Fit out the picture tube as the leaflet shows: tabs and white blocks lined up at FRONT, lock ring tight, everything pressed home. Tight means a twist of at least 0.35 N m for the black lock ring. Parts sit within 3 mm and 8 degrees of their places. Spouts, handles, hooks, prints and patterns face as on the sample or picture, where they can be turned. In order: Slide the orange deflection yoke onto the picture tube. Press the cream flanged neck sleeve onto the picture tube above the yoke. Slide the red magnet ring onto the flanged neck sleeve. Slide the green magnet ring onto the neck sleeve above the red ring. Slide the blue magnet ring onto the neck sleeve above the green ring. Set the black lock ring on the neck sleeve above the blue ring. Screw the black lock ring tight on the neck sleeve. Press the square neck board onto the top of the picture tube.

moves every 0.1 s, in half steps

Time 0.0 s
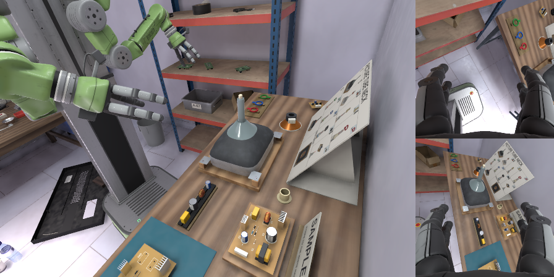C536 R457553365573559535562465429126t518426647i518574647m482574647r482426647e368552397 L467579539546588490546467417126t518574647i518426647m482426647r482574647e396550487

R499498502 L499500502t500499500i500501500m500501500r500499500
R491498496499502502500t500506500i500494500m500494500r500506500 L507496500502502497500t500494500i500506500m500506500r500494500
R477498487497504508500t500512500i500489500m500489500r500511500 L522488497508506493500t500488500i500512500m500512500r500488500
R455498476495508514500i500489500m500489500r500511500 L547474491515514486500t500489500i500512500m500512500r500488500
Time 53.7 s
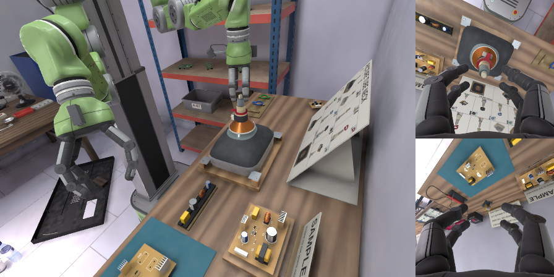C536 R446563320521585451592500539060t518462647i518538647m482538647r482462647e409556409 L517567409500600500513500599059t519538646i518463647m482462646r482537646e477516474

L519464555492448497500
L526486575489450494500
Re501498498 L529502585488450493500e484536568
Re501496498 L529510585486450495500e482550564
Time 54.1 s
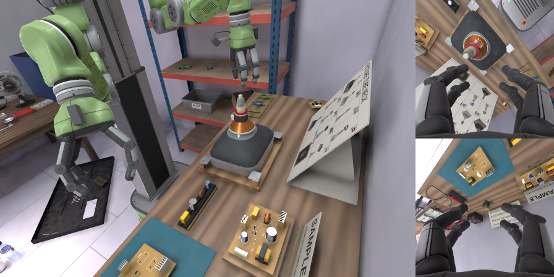C536 R447563320521585451592500539060t518462647i518538647m482538647r482462647e409555409 L523563422506600493475508596059t519538646i518463647m482462646r482537646e474518487

L529518587486448495500
L532522590485444494500
L529524585488448493500
L525524579489452494500
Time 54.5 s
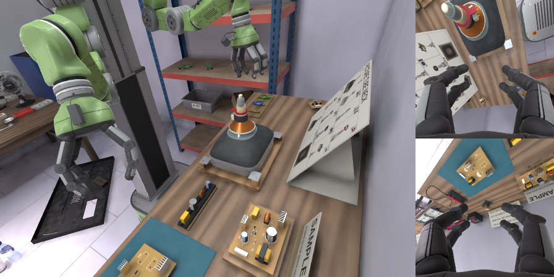C536 R447563321521585451592500539060t518462647i518538647m482538647r482462647e409555409 L530567441514598486440520578059t519538646i518463647m482462646r482537646e468527501

L528526582488450496500
L531530589487446498500
L533534593488444499500
L533538593490442500500
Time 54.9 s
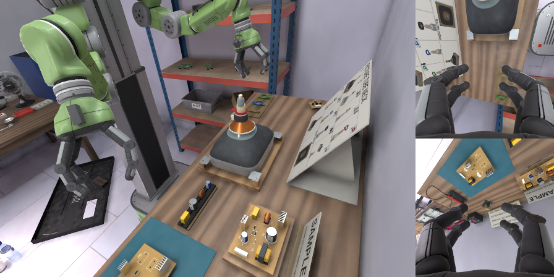C536 R447563321521585451592500539060t518462647i518538647m482538647r482462647e409555409 L537573459522596484415527546059t519538646i518463647m482462646r482537646e461531512

L533540593492440504500
L534542591494440505500
L533544588496440509500
L530546586496442512500
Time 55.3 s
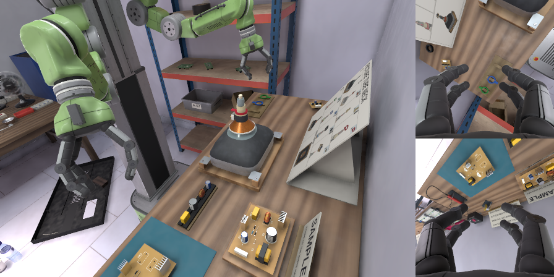C536 R447563321521585451592500539060t518462647i518538647m482538647r482462647e409555409 L544583478524597489403524503059t519538646i518463647m482462646r482537646e459534516

L529544580497446510500
L527546573499448512500
L529550575499446514500
L529554577499442517500
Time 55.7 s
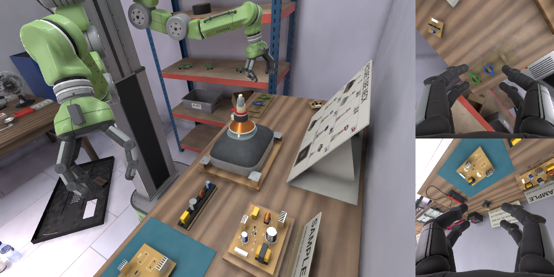C536 R447563321521585451592500539060t518462647i518538647m482538647r482462647e409555409 L551593495517598495408514463059t519538646i518463647m482462646r482537646e465534516

L527556573499444517500
L526558568501448516500
L524560558499450514500
L520560553500452513500
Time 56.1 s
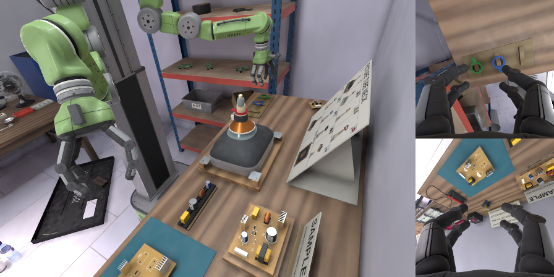C536 R447563321521585451592500539060t518462647i518538647m482538647r482462647e409555409 L556607510505600499430502429059t519538646i518463647m482462646r482537646e477535518

L514550541501460508500
L509536527502472504500
L503518512502486501500
hold
